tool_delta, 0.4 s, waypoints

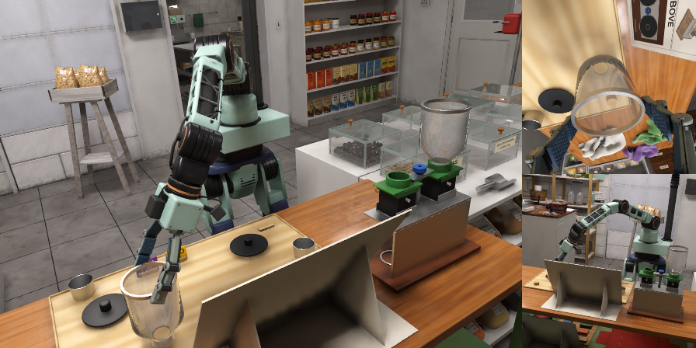R -252 484 626, -43 86 -26, 52 0 -86, 105. Base. Camera 647, -3 41 91, 100 8 0

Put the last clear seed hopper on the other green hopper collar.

R490502460499500498491 B500500500
